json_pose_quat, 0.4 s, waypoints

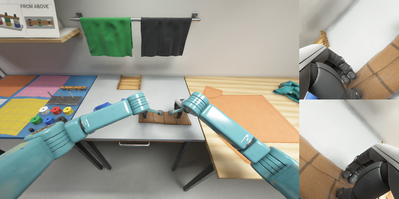R 570 -150 791, 1 0 -100, 100 -1 1, 20, tips 15 29 124, 21 64 125, 4 65 125. L 572 24 791, 2 0 -100, -100 1 -2, 20, tips 15 -29 124, 21 -64 126, 4 -64 125. Base. Head 0 45. Camera 180 0 1290, 71 0 -71, 0 -100 0
{"right": {"position": [0.570, -0.150, 0.791], "rotation": [0.005, 0.710, 0.704, 0.006], "gripper": 0.020, "thumb": [0.015, 0.029, 0.124], "index": [0.021, 0.064, 0.125], "middle": [0.004, 0.065, 0.125]}, "left": {"position": [0.572, 0.024, 0.791], "rotation": [0.004, -0.703, 0.711, -0.008], "gripper": 0.020, "thumb": [0.015, -0.029, 0.124], "index": [0.021, -0.064, 0.126], "middle": [0.004, -0.064, 0.125]}, "base": [0.000, 0.000, 0.000], "head": [0.001, 0.785]}

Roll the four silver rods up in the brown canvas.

{"right": {"position": [0.585, -0.151, 0.791], "middle": [0.004, 0.064, 0.125]}, "left": {"position": [0.587, 0.025, 0.791], "gripper": 0.021, "thumb": [0.015, -0.029, 0.125], "index": [0.022, -0.065, 0.126], "middle": [0.004, -0.065, 0.125]}, "head": [0.003, 0.784]}
